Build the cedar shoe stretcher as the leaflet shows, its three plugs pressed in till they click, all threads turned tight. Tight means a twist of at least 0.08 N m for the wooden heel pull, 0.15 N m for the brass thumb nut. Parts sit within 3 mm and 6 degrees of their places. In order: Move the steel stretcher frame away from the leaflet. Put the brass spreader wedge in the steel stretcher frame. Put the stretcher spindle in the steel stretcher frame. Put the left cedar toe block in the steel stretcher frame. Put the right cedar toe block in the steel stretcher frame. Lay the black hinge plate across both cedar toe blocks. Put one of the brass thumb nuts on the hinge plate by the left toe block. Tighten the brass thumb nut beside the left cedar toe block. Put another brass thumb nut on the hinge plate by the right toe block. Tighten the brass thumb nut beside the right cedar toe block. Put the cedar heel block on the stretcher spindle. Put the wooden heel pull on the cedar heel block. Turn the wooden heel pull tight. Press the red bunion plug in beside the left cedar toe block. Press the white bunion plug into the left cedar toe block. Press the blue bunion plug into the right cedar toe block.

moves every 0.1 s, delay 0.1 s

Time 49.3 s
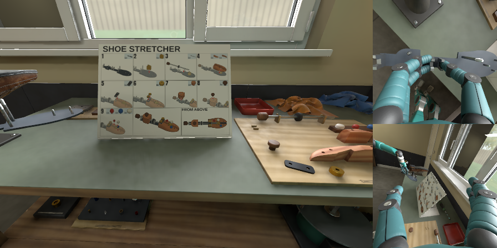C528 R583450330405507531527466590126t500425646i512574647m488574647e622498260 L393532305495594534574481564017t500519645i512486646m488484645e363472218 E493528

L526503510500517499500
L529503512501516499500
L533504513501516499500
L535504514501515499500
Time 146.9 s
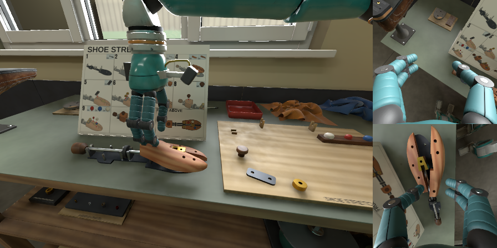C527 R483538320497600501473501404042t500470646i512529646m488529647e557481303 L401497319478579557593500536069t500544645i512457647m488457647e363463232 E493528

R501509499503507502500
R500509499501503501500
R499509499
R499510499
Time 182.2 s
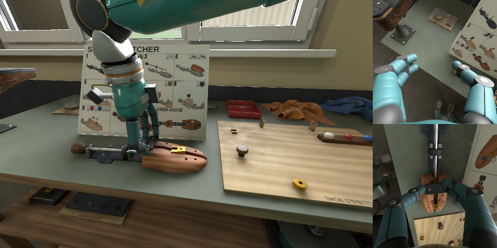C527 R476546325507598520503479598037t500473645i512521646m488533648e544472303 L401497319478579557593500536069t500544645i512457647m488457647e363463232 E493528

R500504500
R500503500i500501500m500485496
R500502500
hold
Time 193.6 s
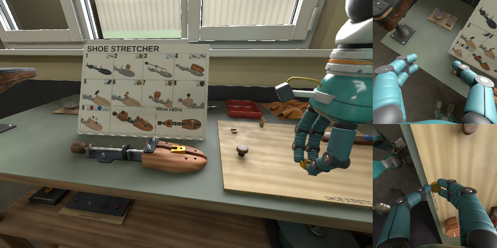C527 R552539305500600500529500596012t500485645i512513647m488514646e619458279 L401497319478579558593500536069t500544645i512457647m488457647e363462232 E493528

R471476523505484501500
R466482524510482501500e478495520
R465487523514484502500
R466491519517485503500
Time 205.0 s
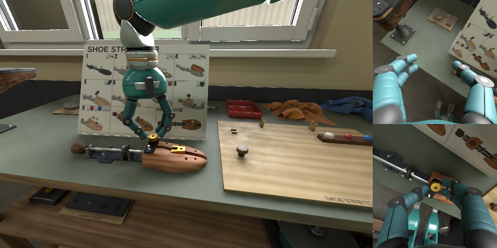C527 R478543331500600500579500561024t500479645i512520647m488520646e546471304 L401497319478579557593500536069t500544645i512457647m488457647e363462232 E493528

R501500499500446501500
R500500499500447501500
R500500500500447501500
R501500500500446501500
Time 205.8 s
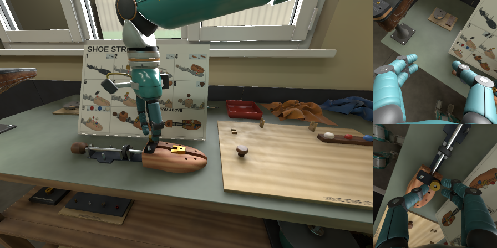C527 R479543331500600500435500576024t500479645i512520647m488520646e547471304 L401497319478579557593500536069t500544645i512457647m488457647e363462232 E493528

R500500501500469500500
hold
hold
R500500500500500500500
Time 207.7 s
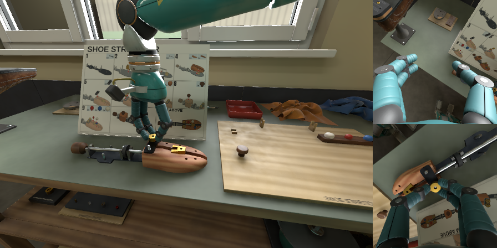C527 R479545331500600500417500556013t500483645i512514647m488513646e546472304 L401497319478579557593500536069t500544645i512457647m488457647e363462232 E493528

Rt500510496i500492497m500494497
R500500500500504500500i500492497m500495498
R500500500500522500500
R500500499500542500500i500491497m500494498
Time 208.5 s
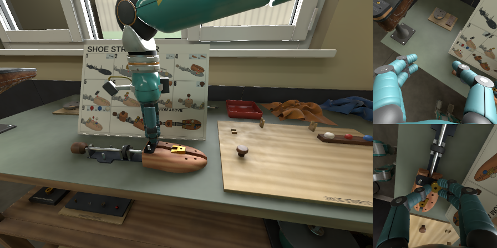C527 R478545331500600500495500600011t500485645i512513646m488513646e546471304 L401497319478579557593500536069t500544645i512457647m488457647e363462232 E493528

R499500500500554499500
R498500500500553499500
R498500501500553499500
R499500501500554500500
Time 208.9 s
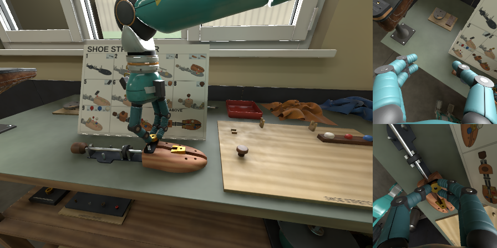C527 R478545331500600500569500572010t500485645i512513646m488513646e546471304 L401497319478579558593500536069t500544645i512457647m488457647e363462232 E493528

R499500501500554500500
R499500501500553499500
R499500501500553499500
R499500502500553499500
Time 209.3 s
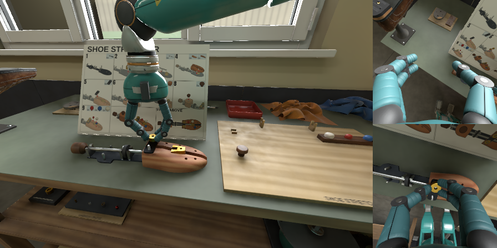C527 R478545331500600500600500500010t500485645i512513646m488513646e545471304 L401497319478579557593500536069t500544645i512457647m488457647e363462232 E493528

R500500502500553499500
R500500502500553499500
R500500502500554499500
R501500501500554499500
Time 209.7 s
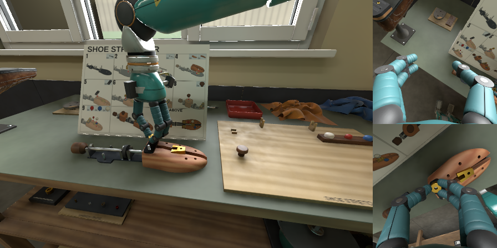C527 R478545331500600500569500428010t500486644i512513647m488513646e545471304 L401497319478579558593500536069t500544645i512457647m488457647e363462232 E493528

R501500501500554499500
R501500501500553499500
R501500501500554499500
R501500500500554499500
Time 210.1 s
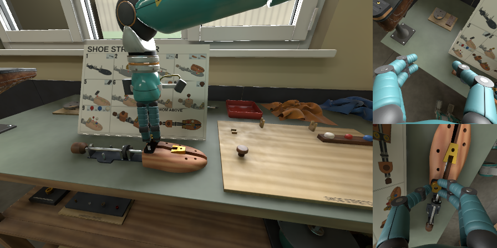C527 R478545332500600500495500400010t500486644i512513647m488513646e545471304 L401497319478579558593500536069t500544645i512457647m488457647e363462232 E493528

R501500500500553499500
R501500500500553499500
R501500500500554499500
R501500499500553499500
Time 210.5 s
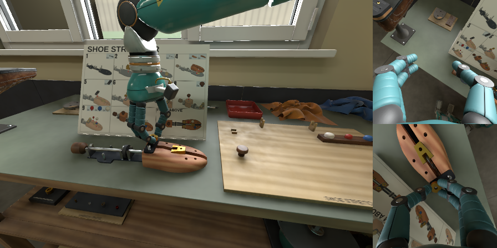C527 R479545331500600500424500434010t500486644i512513647m488513646e546471304 L401497319478579558593500536069t500544645i512457647m488457647e363462232 E493528

R501500499500553499500
R500500499500550499500
R500500500500531499500
R500500500
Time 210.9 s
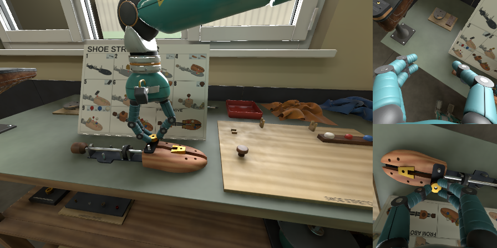C527 R479545331500600500400500495010t500485645i512513647m488513646e546471304 L401497319478579557593500536069t500544645i512457647m488457647e363462232 E493528

R500500500500502500500
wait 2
Rt500509497i500491497m500494498
Rt500503499i500497499m500498499
Rt500499500i500501500m500501500
Rt500498500i500502500m500502500
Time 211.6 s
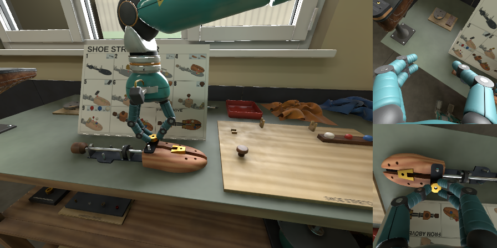C527 R479545331500600500400500497014t500483645i512515647m488514646e546471304 L401497319478579557593500536069t500544645i512457647m488457647e363462232 E493528

Rt500497500i500503500m500503500
Rt500496500i500504500m500504500
Rt500497500m500504500
Rt500499500i500503500
Rt500499500i500503500
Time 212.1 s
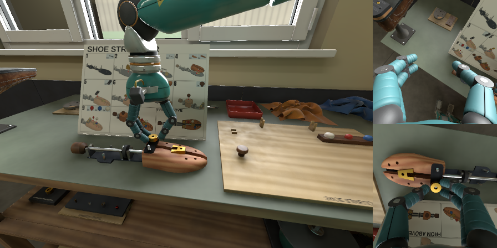C527 R479545331500600500400500497022t500480645i512519647m488519646e546471304 L401497319478579557593500536069t500544645i512457647m488457647e363462232 E493528

Rm500502500
R500499500
R500496500t500499501m500501501
R500493500500496500500
R500495500500477501500t500499500
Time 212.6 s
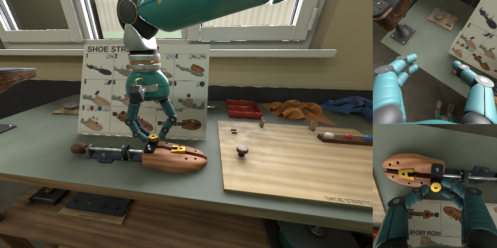C527 R479543331500600500400500494024t500479646i512521647m488520647e546470304 L401497319478579557593500536069t500544645i512457647m488457647e363462232 E493528

R500498501500458501500
R500500501500449501500
R499500501500447501500
R499500501500446501500
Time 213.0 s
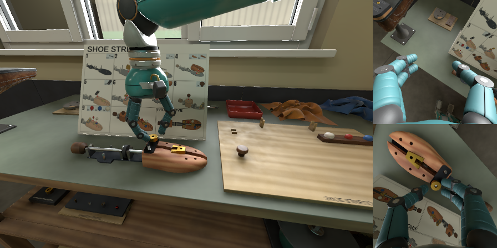C527 R479543332500600500428500431025t500478645i512521647m488520647e546470304 L401497319478579557593500536069t500544645i512457647m488457647e363462232 E493528

R499500500501446501500
R499501500501447501500
R499500500500447500500
R499500500500447500500
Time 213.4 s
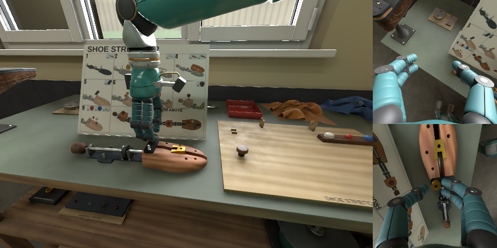C527 R478543332500600500500500400025t500478645i512521647m488520647e546470304 L401497319478579557593500536069t500544645i512457647m488457647e363462232 E493528

R499500500500447501500
R499500500500446501500
R499500500500447501500
R499500499500447501500
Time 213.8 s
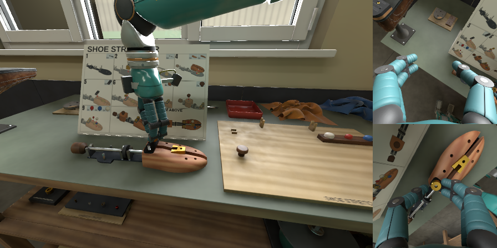C527 R478543332500600500572500431025t500478645i512521647m488520647e545471304 L401497319478579557593500536069t500544645i512457647m488457647e363462232 E493528

R500500499500446501500
R500500499500447501500
R500500499500447501500
R500500499500446501500
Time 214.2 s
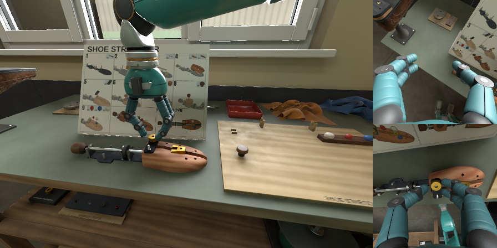C527 R478543331500600500600500505025t500478645i512521647m488520647e546471304 L401497319478579557593500536069t500544645i512457647m488457647e363462232 E493528

R501500499500446501500
R501500499500446501500
R500500499500447501500
R500500499500447501500
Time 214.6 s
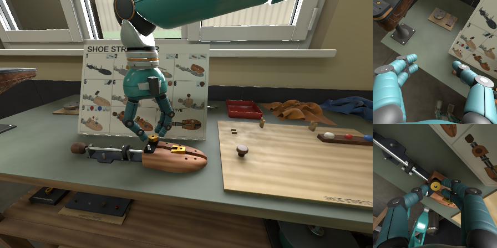C527 R478543331500600500565500576025t500478645i512521647m488520647e546471304 L401497319478579557593500536069t500544645i512457647m488457647e363462232 E493528

R501500500500447501500
R501500500500446501500
R501500500500446501500
R501500500500447501500
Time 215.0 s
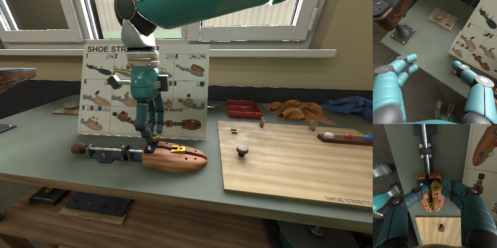C527 R478543331500600500491500600025t500478645i512521647m488520647e547471304 L401497319478579557593500536069t500544645i512457647m488457647e363462232 E493528

R501500500500447501500
R501500501500446501500
R501500501500450501500
R500500501500469500500
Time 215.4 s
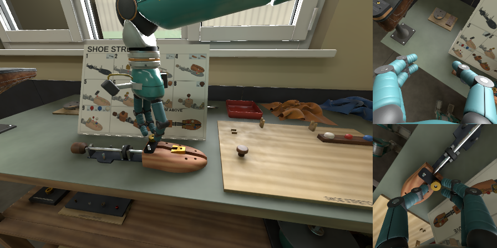C527 R479543331500600500423500564025t500478645i512521647m488520647e547471304 L401497319478579557593500536069t500544645i512457647m488457647e363462232 E493528

R500500500500489500500
R500500500500498500500
hold
hold
R500503500
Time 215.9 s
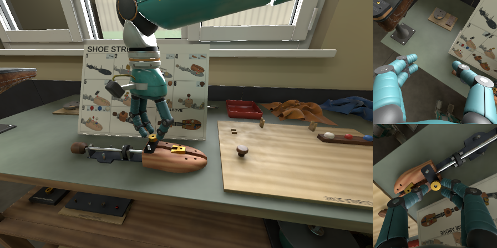C527 R479543331500600500417500556025t500478645i512521647m488520647e547471304 L401497319478579557593500536069t500544645i512457647m488457647e363462232 E493528

R500506500t500504501i500495500m500495500
Rt500505501i500494500m500494500
Rt500505500i500494500m500494500
Rt500506500i500494500m500494500
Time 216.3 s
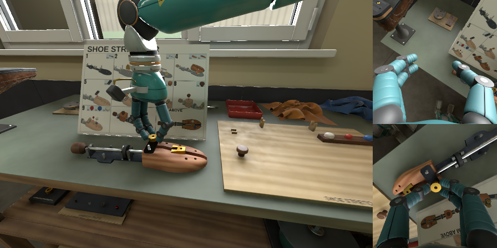C527 R479545331500600500417500556016t500482646i512516647m488515647e547472304 L401497319478579557593500536069t500544645i512457647m488457647e363462232 E493528

Ri500494499m500494499
Rt500504498i500496498m500497498
Rt500509496i500493497m500494497
Rt500514493i500489495m500491496
R500500499500503500500t500515493i500488495m500490496
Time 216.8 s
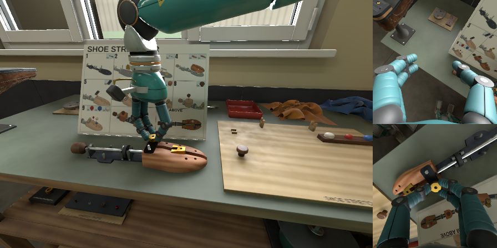C527 R479545331500600500417500556012t500485646i512514647m488513646e547472304 L401497319478579557593500536069t500544645i512457647m488457647e363462232 E493528

R499500499500522500500
R499500499500543499500m500490496
R499500499500552499500
R498500500500553499500
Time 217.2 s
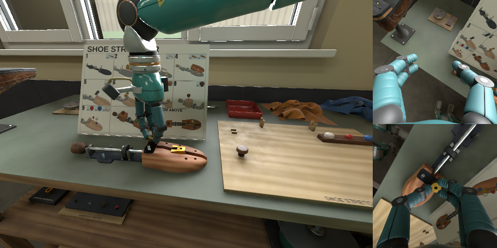C527 R479545331500600500457500590010t500485645i512514646m488513646e547472304 L401497319478579558593500536069t500544645i512457647m488457647e363462232 E493528

R498499500500553499500
R498499500500553499500
R498500500500553499500e499496500
R499500501500554500500
